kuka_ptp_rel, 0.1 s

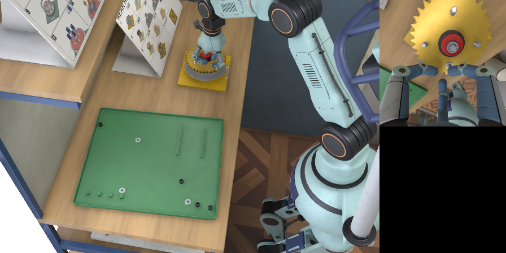R joints 39 28 92 5 55 124, 400 -333 101, -2 0 -100, -97 -25 2, 22, tips 0 -19 133, 16 10 132, -16 9 132. Torso joints 274. Base. Camera 290 795 1255, 9 -59 -81, -98 -17 1

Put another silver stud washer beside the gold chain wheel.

PTP_REL {A1 -2.33, A2 -0.17, A3 -0.06, A4 -0.27, A5 0.06, A6 2.48}
